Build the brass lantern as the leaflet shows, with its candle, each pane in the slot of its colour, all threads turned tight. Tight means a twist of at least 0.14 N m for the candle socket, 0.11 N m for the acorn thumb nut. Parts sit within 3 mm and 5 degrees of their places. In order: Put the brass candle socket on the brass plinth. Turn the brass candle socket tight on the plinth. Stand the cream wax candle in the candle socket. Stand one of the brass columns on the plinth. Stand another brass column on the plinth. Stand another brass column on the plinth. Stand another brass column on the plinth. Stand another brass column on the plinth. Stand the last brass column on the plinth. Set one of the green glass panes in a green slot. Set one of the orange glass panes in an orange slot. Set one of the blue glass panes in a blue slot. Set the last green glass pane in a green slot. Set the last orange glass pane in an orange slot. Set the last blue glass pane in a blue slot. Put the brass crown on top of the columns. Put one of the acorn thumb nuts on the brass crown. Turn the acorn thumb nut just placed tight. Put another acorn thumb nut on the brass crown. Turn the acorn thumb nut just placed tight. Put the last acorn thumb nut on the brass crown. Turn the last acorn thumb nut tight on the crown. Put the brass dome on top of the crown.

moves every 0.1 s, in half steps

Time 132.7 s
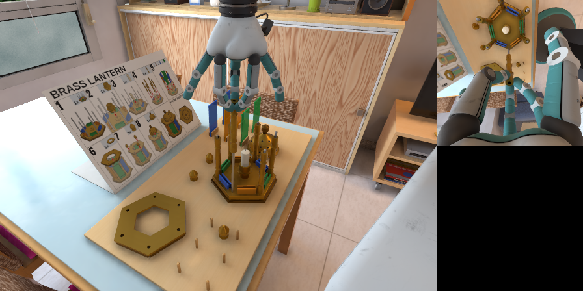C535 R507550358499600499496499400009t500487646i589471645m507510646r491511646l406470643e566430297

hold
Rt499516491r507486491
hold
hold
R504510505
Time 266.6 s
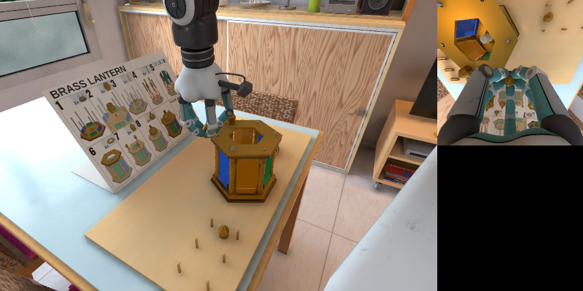C535 R493570368506599509400506498018t500482646i515495646m510513646r490514646l481494646e546439313

R569484460504418497500
R568486460505426496500
R550498471504448497500
R529510484503472499500
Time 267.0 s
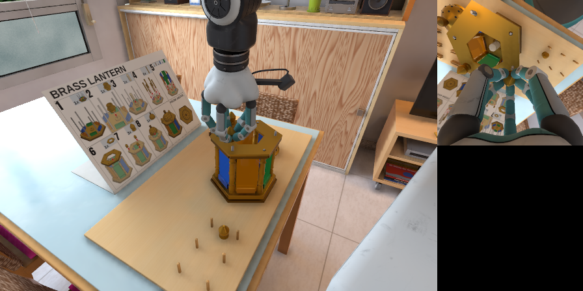C535 R506568360501599514416508447018t500482646i515495646m510513646r490514646l481494646e557433304

R512510495501490498500
R504502500
R503498499
hold
hold
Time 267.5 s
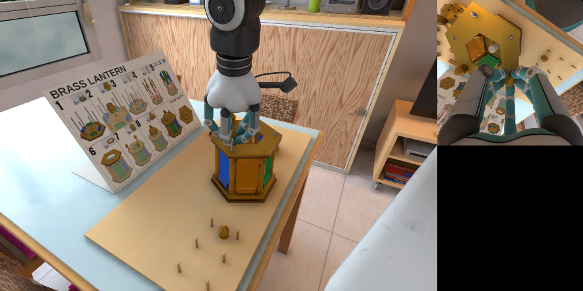C535 R507569360501599514417509445018t500482646i515495646m510513646r490514646l481494646e558433304

hold
hold
R504500500498500504500
R505502498499500506500
R505506498
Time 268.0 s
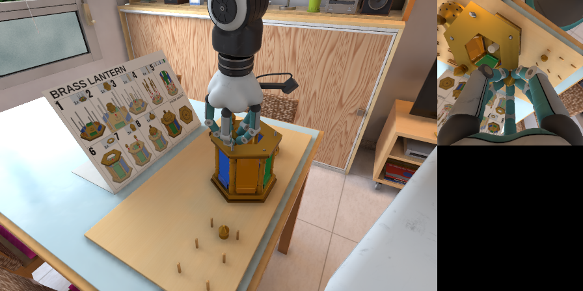C535 R507570360499599514417507445018t500482646i515495646m510513646r490514646l481494646e558433304

R504510500
R502512501
R502510501t501509495m493490493r508488492
R503506499
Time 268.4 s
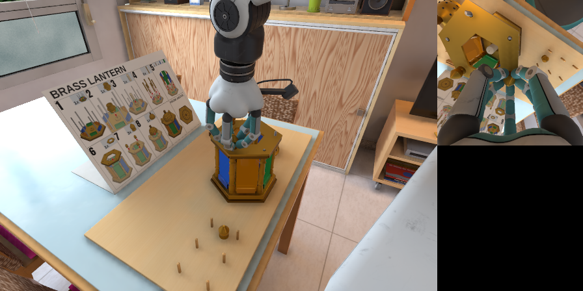C535 R507572360499599514417507445018t500482646i515495646m510513646r490514646l481494646e557434305

hold
hold
Rt501510496i492503496m493491494
Rt501511495i491504495m492490493r509487492l511503495
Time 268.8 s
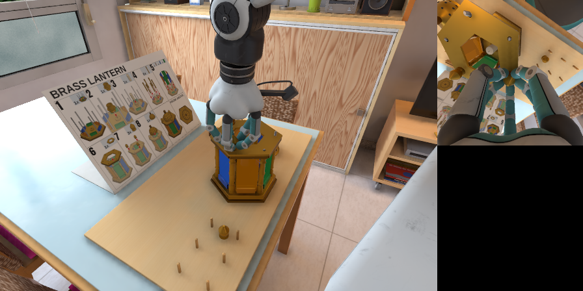C535 R507573360499599514417507445018t500482646i515495646m510512646r490514646l481494646e557434306

R503500499t501512494i490504494m491489492r509486491l512503494
R503504499t501509495i492503495m493491494r507489493l509503495
Rt500503499i497501499m498497499r502496498l503501499
Rt500499500i501500500m501500500r500501500l499500500
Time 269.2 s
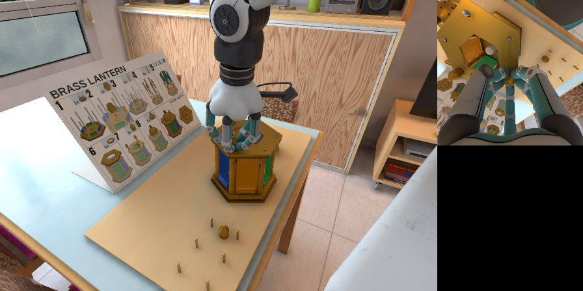C535 R507574360499599514417507445019t500482647i516495646m510513646r489515647l481494646e556434306

Rm501500500
Rt500499500i501500500m501501500r500500499
Rt500499500i501500500r500500499l499500500
Rt500497500i503499500m502502500r499502500l497499500
Rt500496500i504499500m502503500r498503500l496498500
Ri503499500
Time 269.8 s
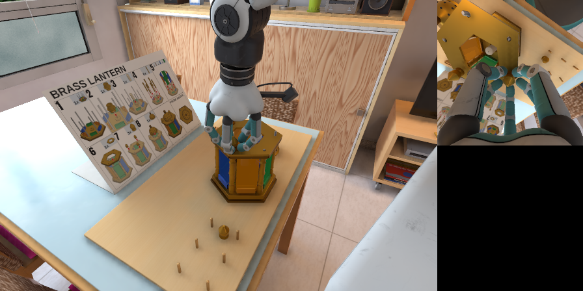C535 R507574360499599514417507445027t500477647i519494646m512516646r487518646l477493646e556434306

Ri503499500m502503500l499499500
Ri503499500r499501500
Rm501502500l501500500
R502498501500494500500
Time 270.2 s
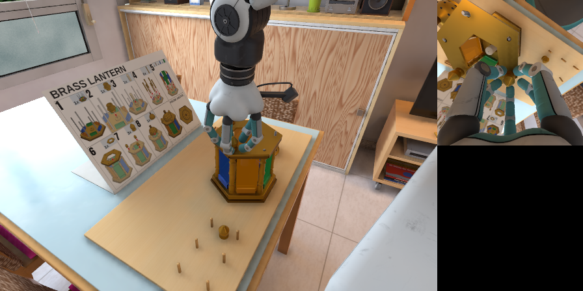C535 R507574360499599514417507445030t500476647i522493646m514518646r486519646l477492646e556434306

R501498503497466496500
R502498505495436493500m500501500
R503498504493422492500
R504498502493420492500
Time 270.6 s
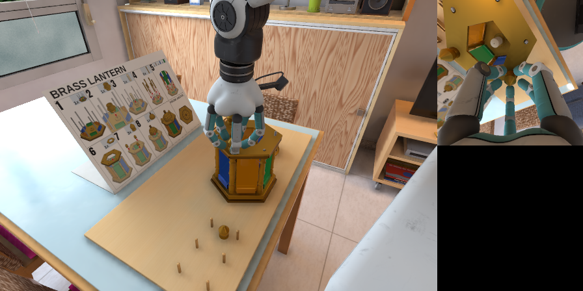C535 R507573360499600509451507413031t500476647i523493646m514519646r486519646l477492646e556434307

R502498501493418492500
R502498501495418493500
R503498499494418494500
R503498499493418496500t500502499i499500500m499499500r501499500l501500500
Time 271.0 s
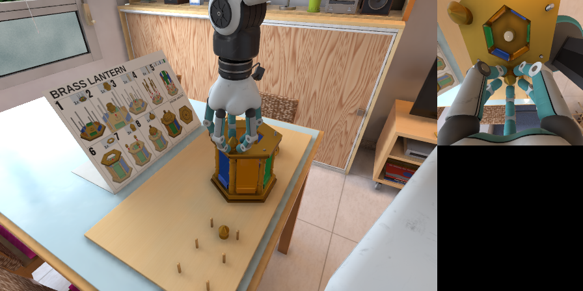C535 R507573360500600505502505400031t500476647i523493646m514519646r486519646l477492646e555435309

R504498502492420498500t500506499i496501500m498496500r503496500l504501500
R504498502494424499500t500505500
R503500499496452500500t500504500i496501500m497496500r503496500l504502500
Rt500504500i496501500m497496500r503496500l504502500
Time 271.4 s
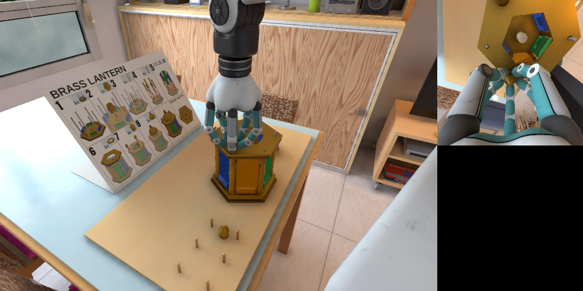C535 R507574360500600500551500414021t500481647i519494646m511515647r489515647l481494646e554435310

R503498499500498500500t500499500i496501500m497496500r503496500l504502500
Rt500499500i495502500m499500500r500500499l504501500
R503500499500508500500t500503499i498501499m498497498r502497498l502501499
R502500501500544500500t500508497i492503495m494492495r506492495l508503495
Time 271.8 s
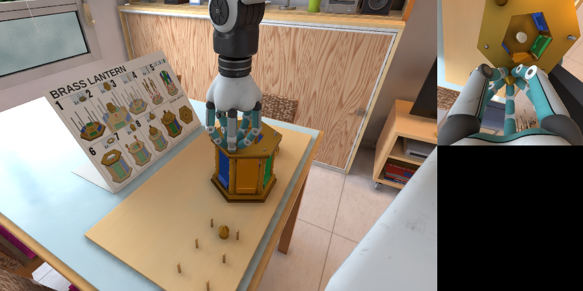C535 R507573360500600500549500413021t500481647i517494647m511515647r489515647l483494647e554436310

R502500501500584500500t500511495i487505492m491488492r509487492l513504492
R503498499500602500500t500511494i485505491m490486491r510486491l515504491
R503498499500606500500m490487491
R503498499500608500500l514504492
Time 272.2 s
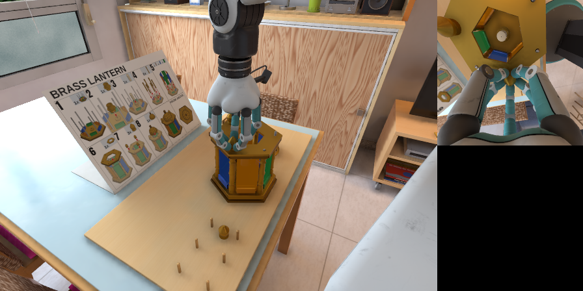C535 R507574360500600500483500401017t500483646i516494646m510513646r490514646l484495646e554436311

R503498499500608500500i486505492
R503498499500606500500
R503498499500606500500
R503498499500608500500
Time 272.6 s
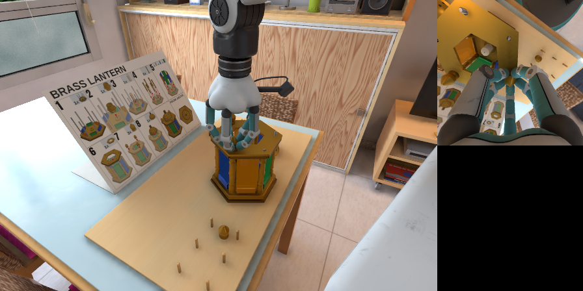C535 R507574360500600500412500452017t500483646i516494646m510513646r490514646l484495646e554436311

R503498499500608500500
R503498499500608500500
R503498499500606500500
R503498499500606500500
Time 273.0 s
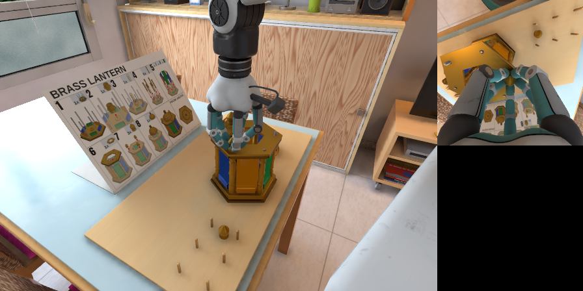C535 R507574360500600500404500529017t500483646i516494646m510513646r490514646l484495646e554436311

R503498499500608500500
R503498499500608500500
R503498499500606500500
R503498499500606500500
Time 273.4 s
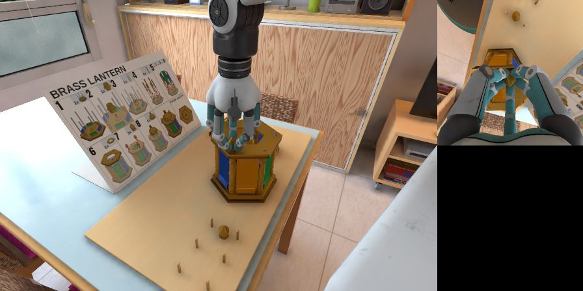C535 R507574360500600500453500589017t500483646i516494646m510513646r490514646l484495646e554436311

R503498499500608500500
R503498499500608500500t500511494i487505492m490488491r510486491l513503493
R503498499499608502500
R503498499499606502500
